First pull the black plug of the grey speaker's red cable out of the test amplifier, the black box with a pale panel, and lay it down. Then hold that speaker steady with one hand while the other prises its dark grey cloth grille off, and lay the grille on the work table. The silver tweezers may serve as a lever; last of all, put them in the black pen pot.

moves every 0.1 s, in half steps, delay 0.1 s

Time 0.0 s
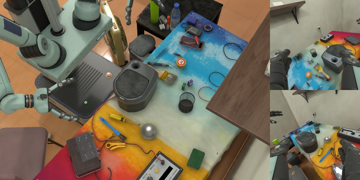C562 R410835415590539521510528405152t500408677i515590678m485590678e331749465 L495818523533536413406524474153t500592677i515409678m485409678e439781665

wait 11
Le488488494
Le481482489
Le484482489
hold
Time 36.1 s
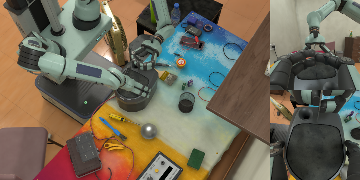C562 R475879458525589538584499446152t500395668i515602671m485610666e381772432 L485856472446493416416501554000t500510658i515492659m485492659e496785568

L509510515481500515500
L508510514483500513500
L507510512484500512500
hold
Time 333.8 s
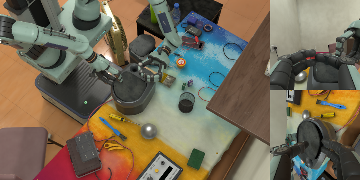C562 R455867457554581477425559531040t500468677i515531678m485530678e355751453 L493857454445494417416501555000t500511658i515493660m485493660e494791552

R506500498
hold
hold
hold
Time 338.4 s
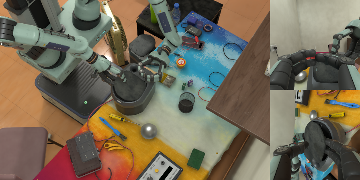C562 R460864455563573474432568528044t500468677i515534678m485535678e356752452 L493857455445495416416501555000t500511658i515493660m485493660e494791552

R500504500m500491498
R500506500i500494500m500491498
R500506500i500495500m500491498
R500506500i500496501
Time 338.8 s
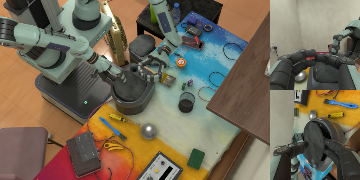C562 R460865456562574475431567528039t500468677i515529678m485530678e357752451 L493857455445495416416501555000t500511658i515493660m485493660e494791552

R500504500i500499501m500494499
Ri500502501m500496500
Ri500503500m500499501
Rm500501501
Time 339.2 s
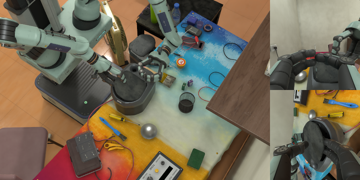C562 R460866456562574475431567528038t500468677i515529679m485529678e357752451 L493857455445495416416501555000t500511658i515493660m485493660e494791552

Ri500502499m500502500
Rm500502499
L500500500500500500500
hold
Rm500498499
Ri500499500m500496499 Lt500477482i500520485m500519487
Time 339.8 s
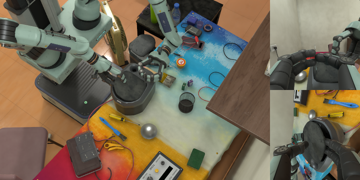C562 R460866455562574475431567528041t500468677i515531678m485533678e357753451 L493857454445495417416501555000t500511658i515493660m485493660e494791552

Ri500498500m500494499
Rm500492499
R502500499i500497499
R504500499i500496499m500492498
R506500498m500491498
R508500497i500496499
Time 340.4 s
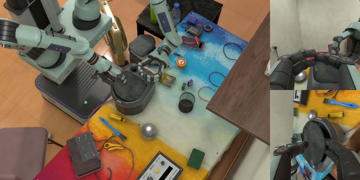C562 R460867455562574475431567528040t500468677i515531678m485532678e358753450 L493857454445495416416501555000t500511658i515493660m485493660e494791552

R508498497
hold
hold
Ri500501500m500499500
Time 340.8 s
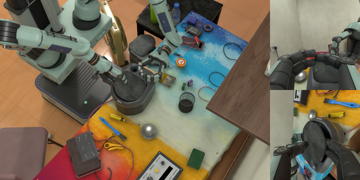C562 R461867455562574475431567528040t500468677i515530678m485531678e358753450 L494857455445495416416501555000t500511658i515493660m485493660e494790552

R512490496m500499500
R520484493i500499500m500499500
R521484491500500497500t500499500i500498500m500498499
R518486494i500497499m500497499
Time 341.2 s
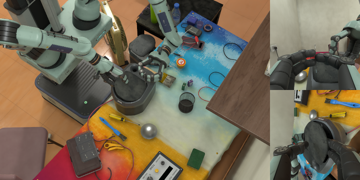C562 R464865454562574475431567528045t500468677i515535679m485537679e359753450 L494857454445495416416501555000t500511658i515493660m485493660e494790552

R513490497t500498500i500497499
R512492499499500498500t500497500i500497499m500496499
Rt500494500i500500499m500498499
Rt500492500i500503499m500501499
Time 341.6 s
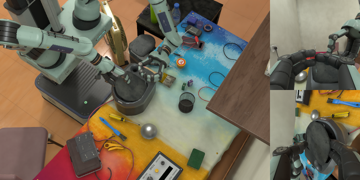C562 R465864453563574474432568528052t500465677i515538679m485541679e359753450 L494857455445495416416501555000t500511658i515493660m485493660e494790552

Rt500490500i500506499m500504498
R503498500t500489500i500509499m500506498
Rt500489500i500512499m500509498
Rt500492500m500508499
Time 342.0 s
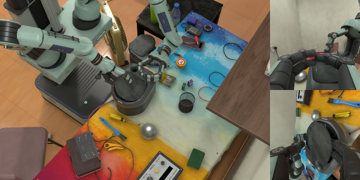C562 R466864453563573474432568528073t500453677i515548678m485549677e359753449 L494857455445495417416501555000t500511658i515493660m485493660e494790552

R500500500i500504500
Ri500499501m500503500
R500500500
Rt500510500
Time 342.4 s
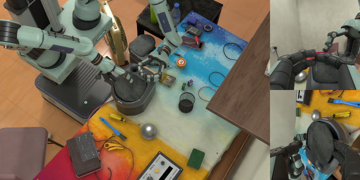C562 R466864453563573474432568528082t500448677i515552678m485554677e359753449 L493857455445495417416501555000t500511658i515493660m485493660e494790552

Rt500506502
Rt500514498i500499500
Rt500514498
Rt500514497
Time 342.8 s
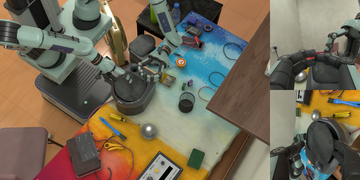C562 R466864453563573474432568528069t500462676i515552678m485555677e359753449 L493857454445495417416501555000t500511658i515493660m485493660e494790552

Rt500511499
Rt500510499
Rt500509499
Rt500509499
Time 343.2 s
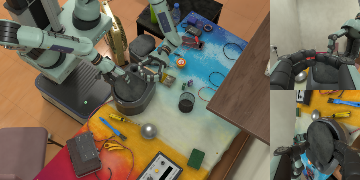C562 R466864453563573474432568528056t500475674i515552678m485555677e359753449 L493857454445495417416501555000t500511658i515493660m485493660e494790552

Rt500509498m500499500
Rt500509498
Rt500509498
Rt500508498
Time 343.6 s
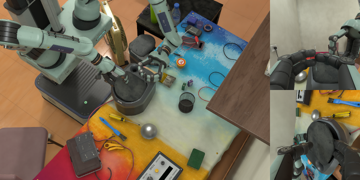C562 R466864453563573474432568528046t500485672i515552678m485555677e359753449 L493857454445495417416501555000t500511658i515493660m485493660e494790552

Rt500508498
hold
hold
hold
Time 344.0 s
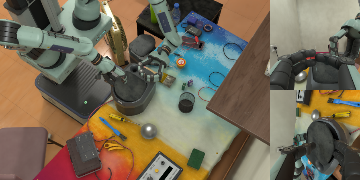C562 R466864453563573474432568528038t500493670i515552678m485555677e359753449 L493857454445495417416501555000t500511658i515493660m485493660e494790552

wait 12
Rt500508498
Rt500512492
Rt500512492
Rt500512492
Rt500511491
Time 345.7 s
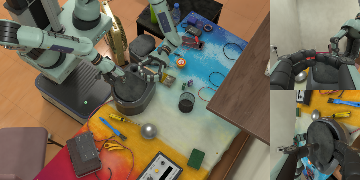C562 R466864453563573474432568528026t500505663i515552678m485555677e359753449 L493857454445495417416501555000t500511658i515493660m485493660e494790552

Rt500510491
Rt500510490
Rt500509490
hold
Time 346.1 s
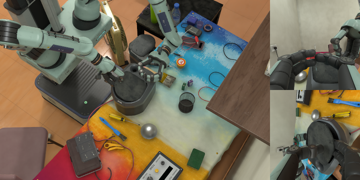C562 R466864453563573474432568528014t500517653i515552678m485555677e359753449 L493857454445495417416501555000t500511658i515493660m485493660e494790552

hold
hold
R500502500
R500504500
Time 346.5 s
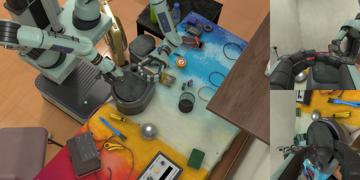C562 R466864453563573474432568528009t500522647i515552678m485555677e359753449 L493857454445495417416501555000t500511658i515493660m485493660e494790552

hold
Rt500506494
hold
Rt500506494
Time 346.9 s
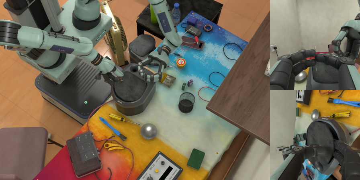C562 R466864453563573474432568528004t500526643i515552678m485554677e360754449 L493857455445495417416501555000t500511658i515493660m485493660e494790552

Rt500503496
Rt500502496
Rt500502497 L500500500
Rt500501497
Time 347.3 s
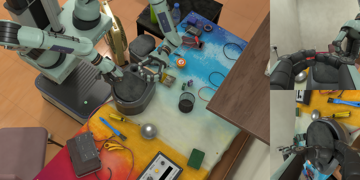C562 R466864453563573474432568528001t500530638i515552678m485554677e360754449 L493857455445495417416501555000t500511658i515493660m485493660e494790552

Rt500499499
hold
Rt500499499
Ri500492500m500494501
Rt500501498i500491500
Rt500501498i500491500
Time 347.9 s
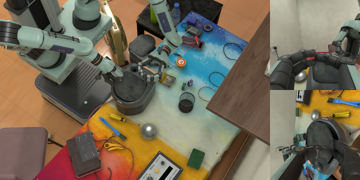C562 R466864453563573474432568528000t500529636i515548678m485552678e360754449 L493857455445495417416501555000t500511658i515493660m485493660e494790552

Rt500501497i500491499
Rm500497500
Rt500501497i500495499
Rt500501497i500498499
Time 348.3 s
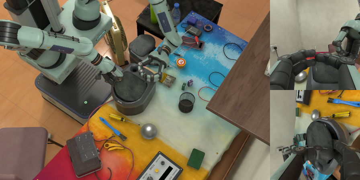C562 R466864453563573474432568528000t500530632i515544678m485548678e360754449 L493857455445495417416501555000t500511658i515493660m485493660e494790552

Ri500500499
Rt500499499i500502500
Rt500498500i500504501m500499500
Rm500497500
Rt500499499
Rt500500498i500499500
Rt500501497
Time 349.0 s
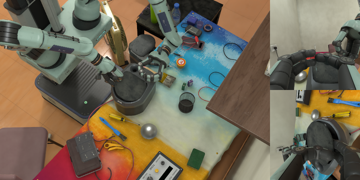C562 R466864453563573474432568528000t500529629i515548678m485548678e360754449 L493857455445495417416501555000t500511658i515493660m485493660e494790552

R500502500t500501497
R500508500t500501497
R500508500t500501497
Rt500501497
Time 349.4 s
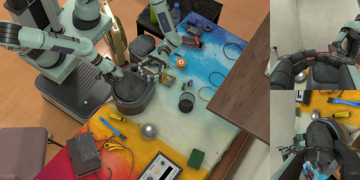C562 R466865453563573474432568528000t500531626i515547678m485546678e361754448 L493857454445495417416501555000t500511658i515493660m485493660e494790552

hold
Rt500499500
Rt500498500
Ri500492499m500493500
Rt500499499i500491499
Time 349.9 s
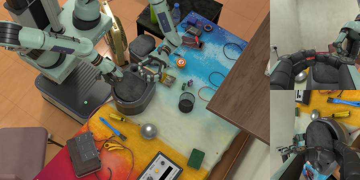C562 R466866453563574474432568528000t500529624i515543678m485544678e361754448 L493857455445495417416501555000t500511658i515493660m485493660e494790552

Rt500500498m500493500
Ri500495500m500492499
Rt500500497m500492499
Ri500497501
Rt500501499i500499501
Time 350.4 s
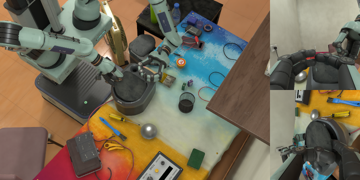C562 R465866453563573474432568528000t500530621i515538678m485539678e361754448 L493857455445495417416501555000t500511658i515493660m485493660e494790552

Rt500501501i500501502m500495500
Rt500501502i500503501m500496500
Rt500501502i500503500m500498500
Rt500501503i500501499
Rt500501503m500499499
Rt500501503m500500499
Rt500499508
Rt500495511
Rt500494512
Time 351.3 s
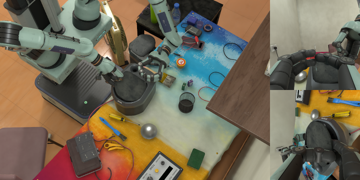C562 R466866453563573474432568528000t500531629i515541678m485541678e361754448 L493857455445495417416501555000t500511658i515493660m485493660e494790552

Rt500494510m500497500
hold
Rt500497503m500496501 Lt500477481i500520486m500520486
Rt500497501m500495501
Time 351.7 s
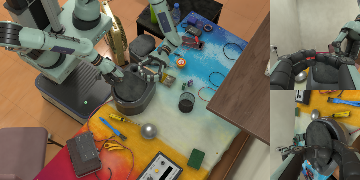C562 R466866453563573474432568528000t500525641i515541678m485541678e361754448 L493857455445495417416501555000t500511658i515493660m485493660e494790552

hold
Rt500498500m500495500
Rt500499499m500496499
Rt500500498m500499498
Rt500501498m500502499
Rt500501497m500503498
Rt500501498m500503499
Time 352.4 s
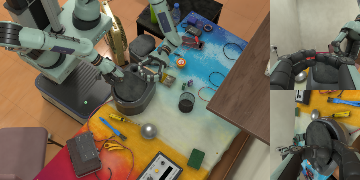C562 R466866453563573474432568528000t500523639i515541678m485541678e361754448 L493857455445495417416501555000t500511658i515493660m485493660e494790552

Rt500501499 L500500500
Rm500499501 L500498500
Rt500499499i500499499m500497501 L500496500
Rt500498500 L500492500
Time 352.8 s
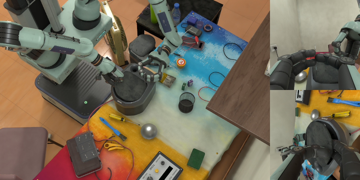C562 R466866453563573474432568528000t500524637i515541678m485543678e361754448 L493856455445495417416501555000t500511658i515493660m485493660e494790552

Rm500495501 L500490500
Rt500500499i500498499m500494500 L500486500
Ri500495499m500496500 L500486500
Rt500501497i500497499 L500486500
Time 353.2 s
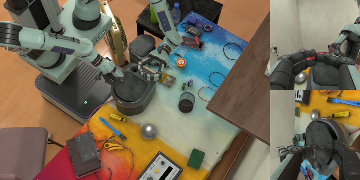C562 R466866453563573475432568528000t500522636i515543678m485544679e361754448 L493854454445495416416501555000t500511658i515493660m485493660e493789553

Rt500501498 L498486501
Rt500501500 L498486501
L500490500
Rt500500502 L500494500
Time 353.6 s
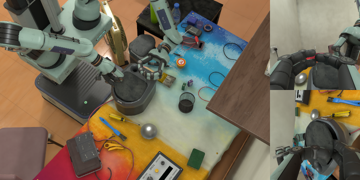C562 R466866453563573475432568528000t500524635i515543678m485544679e361754448 L493851454445495416416501555000t500511658i515493660m485493660e492787554

Ri500498499 L500496500
Rt500499499
Rt500499499 L500498500
hold
Rt500499499i500497499m500497500
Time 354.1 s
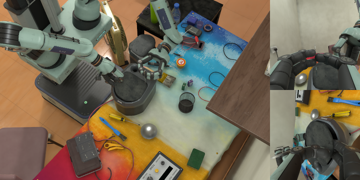C562 R466866453564573475433568528000t500523635i515544678m485544679e361754448 L493851454445495416416501555000t500511658i515493660m485493660e492787554

hold
L500506500
L500516500
L500520500
L498518501
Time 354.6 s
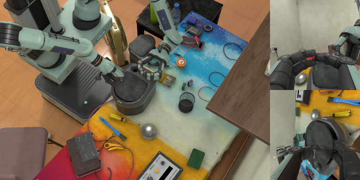C562 R466866453564573475433569528000t500522634i515544678m485544679e361754448 L493853454445495417416501555000t500511658i515493660m485493660e493788554

L498516501
L500514500
L500510500
L500506500
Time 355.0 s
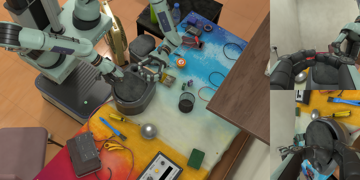C562 R466866453564573475433569528000t500522634i515544678m485544679e361754448 L493856454445494417416501555000t500511658i515493660m485493660e494790553

hold
Rt500500499
Ri500498499
Rt500501500
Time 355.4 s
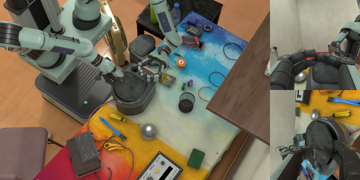C562 R466866453563573475432568528000t500522634i515544678m485544679e361754448 L493856454445494417416501555000t500511658i515493660m485493660e494790553

Ri500499500
Rt500494510m500498500
Rt500494510
Rt500495510
